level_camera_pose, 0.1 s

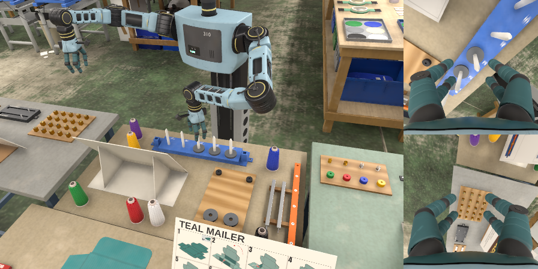R -605 558 1206, 0 100 0, -7 0 -100, 49, tips 19 -33 131, 19 33 131, -19 33 131, -19 -33 131. L -77 827 1008, -1 100 0, -35 0 94, 59, tips 19 38 131, 19 -38 131, -19 -37 131, -19 37 131. Base. Camera 968, -4 64 77, 100 7 0
R349640551500600500493500400049t500500500i500500500m500500500r500500500 L481707502499600500465500594059t500500500i500500500m500500500r500500500 B500500500

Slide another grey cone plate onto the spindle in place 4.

L482704489500600500450500587060i500499500m500499500
